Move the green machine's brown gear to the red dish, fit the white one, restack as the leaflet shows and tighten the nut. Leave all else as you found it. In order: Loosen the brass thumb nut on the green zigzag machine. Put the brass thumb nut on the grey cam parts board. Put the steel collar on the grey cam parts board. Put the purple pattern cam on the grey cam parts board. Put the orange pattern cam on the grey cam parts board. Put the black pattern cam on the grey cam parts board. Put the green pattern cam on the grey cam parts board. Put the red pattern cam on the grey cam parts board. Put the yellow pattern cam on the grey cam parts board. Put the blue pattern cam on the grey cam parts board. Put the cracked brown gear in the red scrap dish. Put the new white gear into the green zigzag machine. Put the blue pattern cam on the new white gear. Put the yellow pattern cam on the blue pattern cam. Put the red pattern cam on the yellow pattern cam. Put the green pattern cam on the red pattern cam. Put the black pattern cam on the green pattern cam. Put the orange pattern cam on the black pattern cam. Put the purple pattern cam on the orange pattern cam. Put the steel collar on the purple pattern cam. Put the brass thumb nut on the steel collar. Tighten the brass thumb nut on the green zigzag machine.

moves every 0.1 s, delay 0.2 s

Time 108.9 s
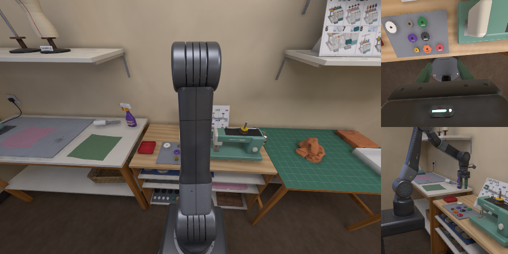C538 R523630398500600501600500495063e508520323

R552487513
R553489513
R553490513
R553490513
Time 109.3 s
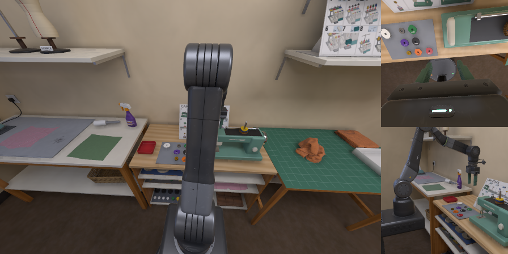C538 R545622404500600500600500495063e516523328

R552491513
R552491513
R552492513
R552494512
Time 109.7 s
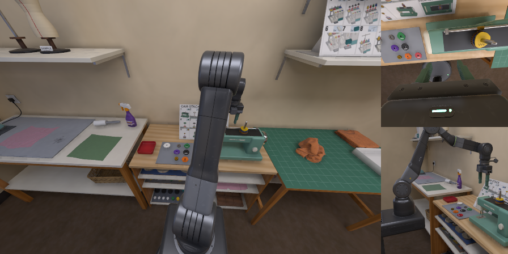C538 R568618410500600500600500495063e526528336

R545497511
R534499508
R522502505
R512507502
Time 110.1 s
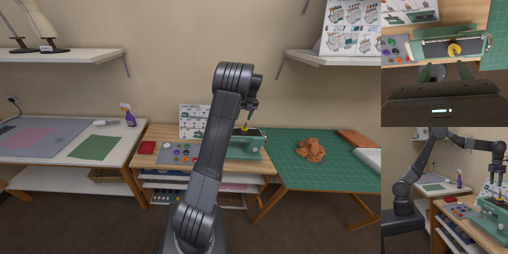C538 R587617415500600500600500495063e534534342

R504508500
R500504500
hold
hold
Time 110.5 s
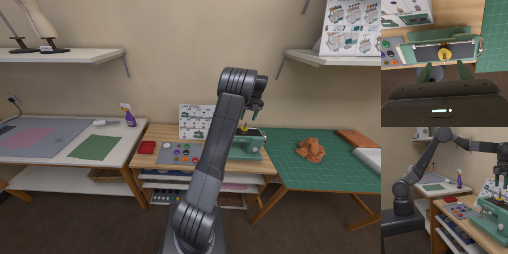C538 R593619417500600500600500495063e539538346

hold
R499506499
R499515499
R499526499
R499532499
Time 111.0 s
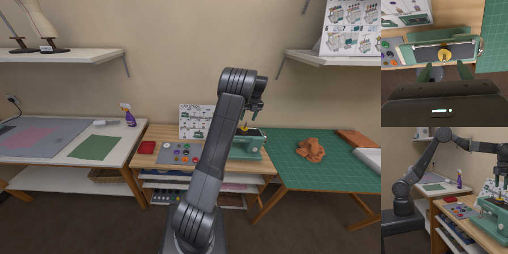C538 R594621417500600500600500495063e539539347

R499531499
R499526499
R498516499
R498509499
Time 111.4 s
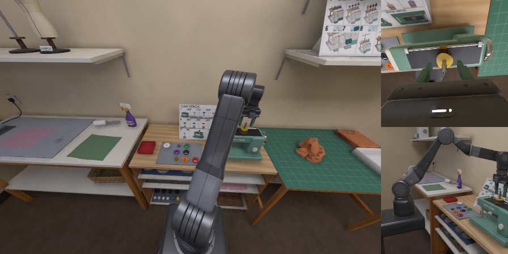C538 R594633417500600500600500495063e540541349

R499503499
hold
hold
R499499499500499500460
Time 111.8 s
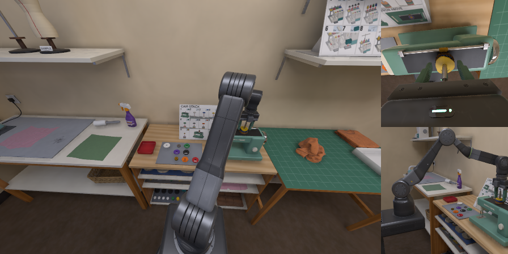C538 R593638417500600500600500495063e541543350

R499499499500499500460
R499499499500500500460
R499499499500500500460
R498499499500500500490
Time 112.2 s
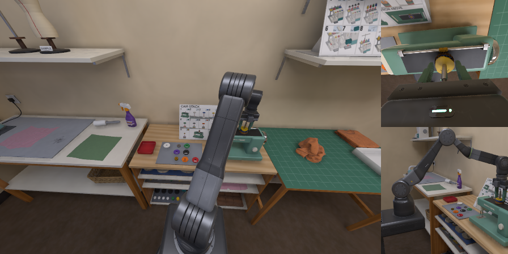C538 R594638417500600500600500496046e541543350

R498499499500500500490
R498499499500500500490
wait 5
R498489499
R498479499
R498468499
R498464499
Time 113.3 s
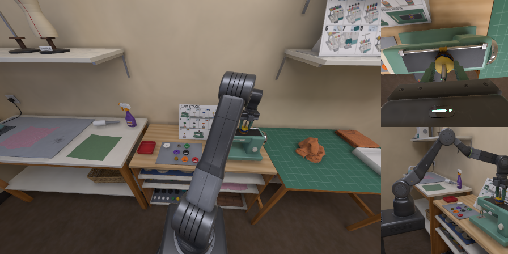C538 R593636417500600500600500496046e540542350

R498464499
R497468499
R493477499
R488485498
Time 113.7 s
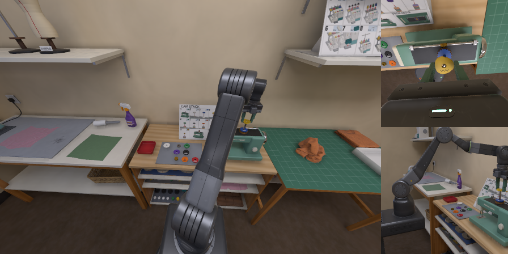C538 R593620417500600500600500496046e538538346

R477493498
R466498497
R454502496
R447503496
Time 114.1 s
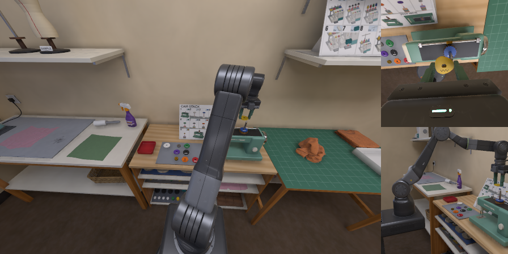C538 R586616417500600500600500496046e535536344

R444505496
R444506496
R444507496
R444507496
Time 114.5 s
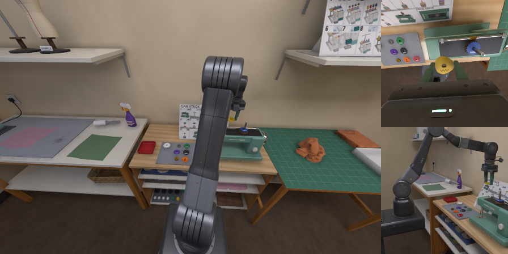C538 R564619415500600500600500496046e525529339

R445508496
R445508496
R447513496
R449520496
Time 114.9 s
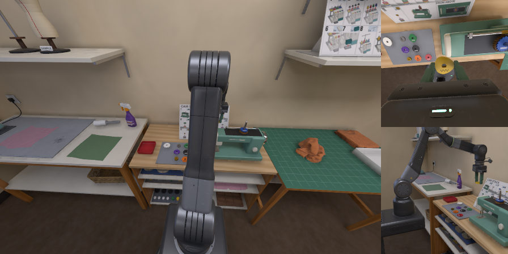C538 R540622414500600500600500496046e515526334

R455529496
R462537496
R473545497
R482551498
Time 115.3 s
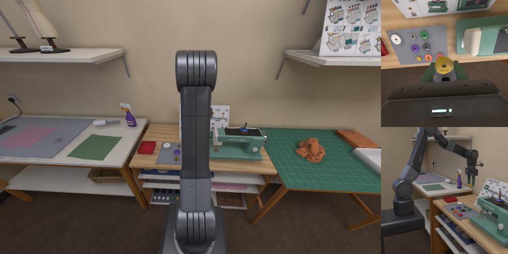C538 R518635413500600500600500496046e505526336

R491553498
R497554498500500500506
R500554499
R500554499
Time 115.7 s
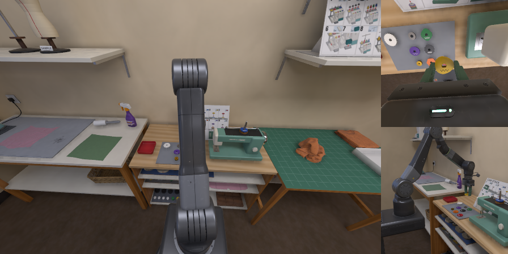C538 R513655412500600499600500496046e502532344

R500554499
R500553499
R500546499
R500536499
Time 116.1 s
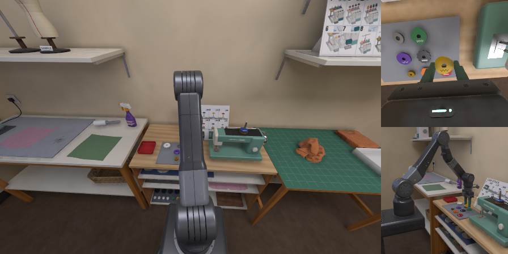C538 R513682412500600499600500496046e501547362

R501524499
R501514499
R500506499
hold
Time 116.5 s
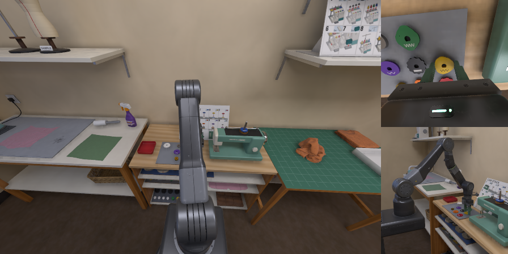C538 R513694412500600500600500496046e500554369

hold
R500500499500500500517
hold
hold
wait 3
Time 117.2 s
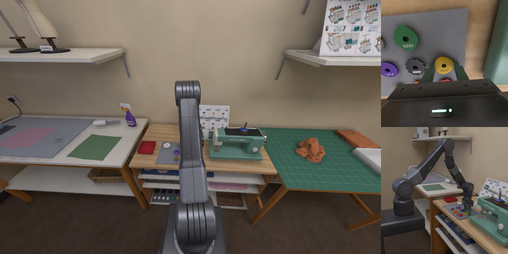C538 R513694412500600500600500496046e500555369

R500494499
R500485499
R500472499
R500459500
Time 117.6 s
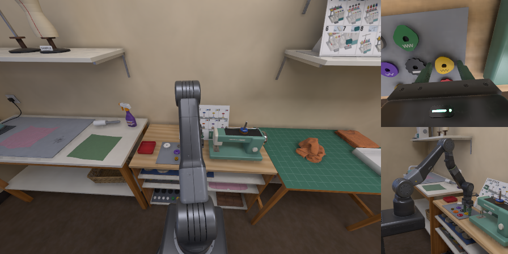C538 R513694412500600500600500496063e500554368

R500449499
R500445499
R500445499
R500445500
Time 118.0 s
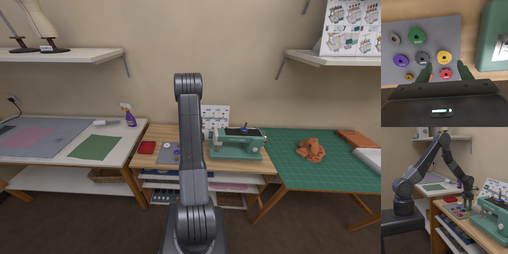C538 R513678412500600500600500496063e501544359

R501445500
R504445500
R510446500
R518449500
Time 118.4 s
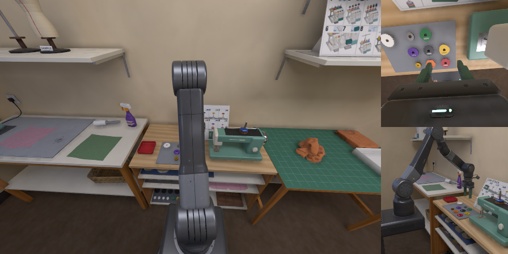C538 R513651412500600500600500496063e503530342

R527455501
R536461501
R545470502
R550479502
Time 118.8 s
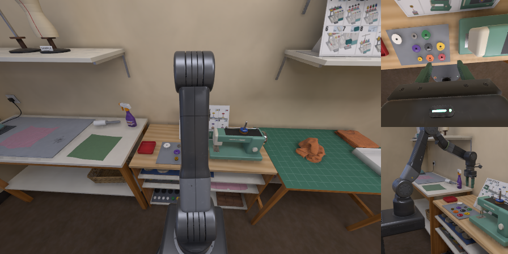C538 R520632413500600500600500496063e506526335

R553486502
R554489502
R554491502
R554492502
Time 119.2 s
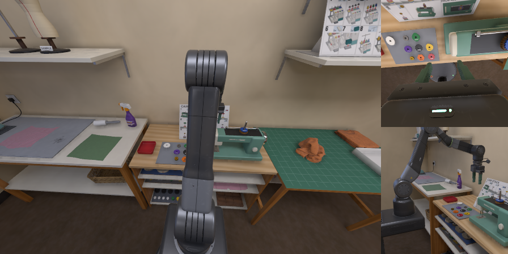C538 R544621414500600500600500496063e516526335

R554492502
R554492502
R553493502
R553495502
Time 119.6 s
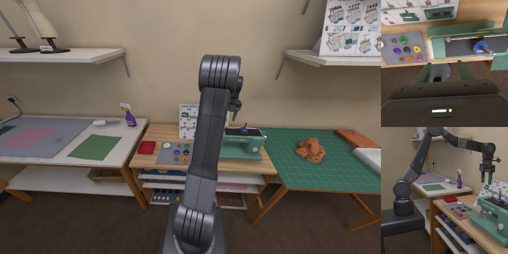C538 R567618416500600500600500496063e526530340

R546497502
R535499501
R522502500
R511507499
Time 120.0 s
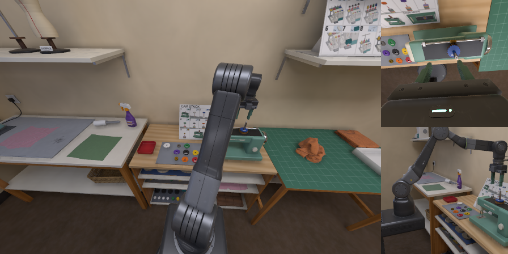C538 R587616417500600500600500496063e535535344

R504508500
hold
R499500499
hold
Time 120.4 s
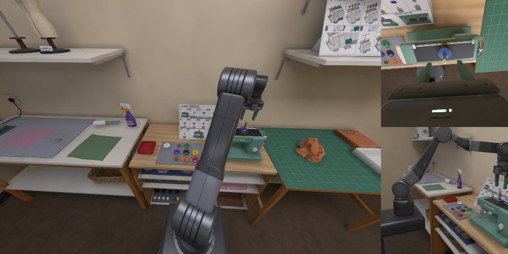C538 R593619417500600500600500496063e539538346

hold
R499507499
R499517499
R499528499
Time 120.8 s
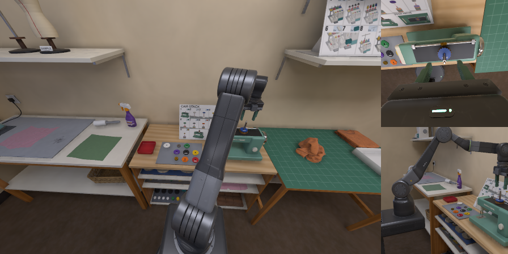C538 R594620417500600500600500496063e539539346

R499535499
R499535499
R499530499
R499520499
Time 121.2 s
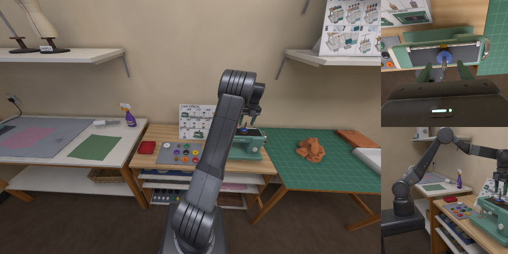C538 R594631417500600500600500496063e540541349

R499511499
hold
hold
R499499499501500500460
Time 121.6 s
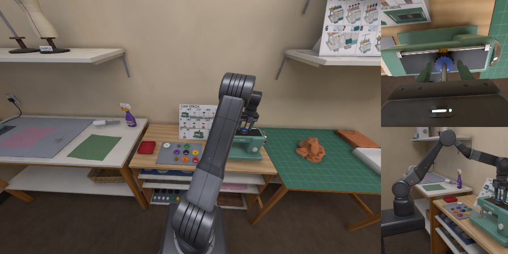C538 R594640417500600500600500496063e541543351

R499499499500500500460
R499499499500500500460
R499499500500500500460
R499499499500500500490
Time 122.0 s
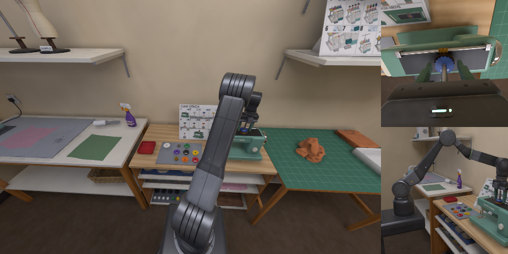C538 R594641417500600500600500496049e541543351

R499499499500500500490
R499499499500500500490
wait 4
R499489499
R499479499
R499468499
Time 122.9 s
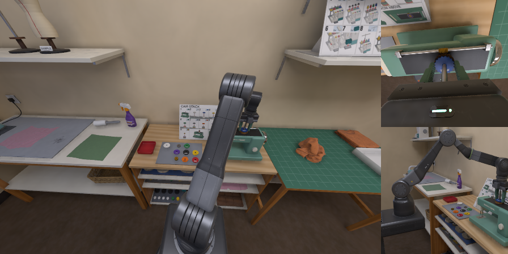C538 R594639417500600499600500496048e541543351

R499463499
R499462500
R499465500
R495473500
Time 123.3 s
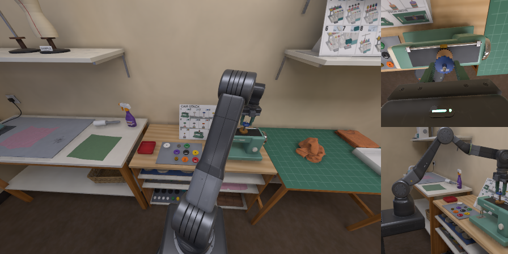C538 R594625417500600500600500496048e539539347

R490481500
R481490502
R471497503
R458501505
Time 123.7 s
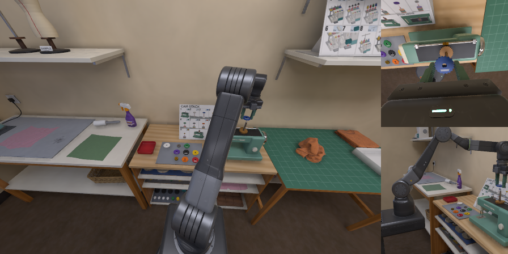C538 R589616418500600500600500496048e536537345

R448503507
R444505508
R444506507
R444506507
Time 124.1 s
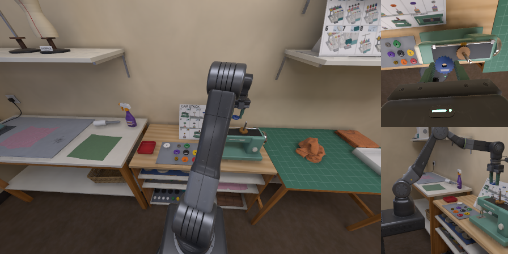C538 R569618421500600499600500496048e527533343

R444506508
R444508508
R444509507
R446512507
